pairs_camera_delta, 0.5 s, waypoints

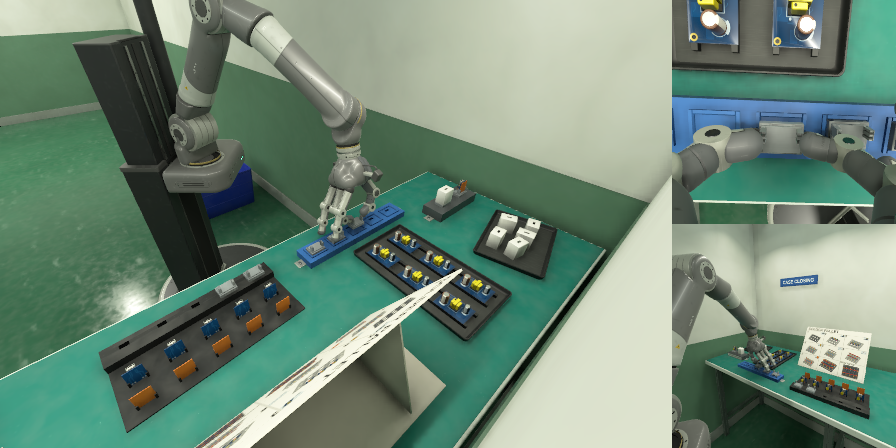R 57 -16 847, 14 88 45, -77 38 -51, 28, tips 0 -29 158, 30 100 173, 0 23 161, -30 100 174. Base. Camera 564, 0 -80 -61

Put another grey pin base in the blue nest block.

position x=+0 y=+9 z=+7 rotation rx=+0.0 ry=+0.0 rz=-0.1 grip=-15 thumb thumb_x=+0 thumb_y=+4 thumb_z=-2 index index_x=+0 index_y=+0 index_z=+0 middle middle_x=+0 middle_y=-6 middle_z=-2 ring ring_x=+0 ring_y=+0 ring_z=-1
